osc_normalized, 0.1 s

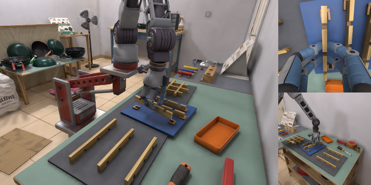R 651 -343 79, -5 1 -100, 21 98 0, 4, tips 19 -9 146, 18 11 146, -18 10 146, -18 -10 146. Base. Camera 878 -882 406, -43 80 -43, 87 49 4

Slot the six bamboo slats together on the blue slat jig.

[-0.001, 0.014, -0.009, 0.010, 0.001, 0.026, 1.00, 0.000, 0.000, 0.000, 0.000, 0.000, 0.000, 0.000, 0.000, 0.000, 0.000, 0.000, 0.000, 0.000, 0.000, 0.000]
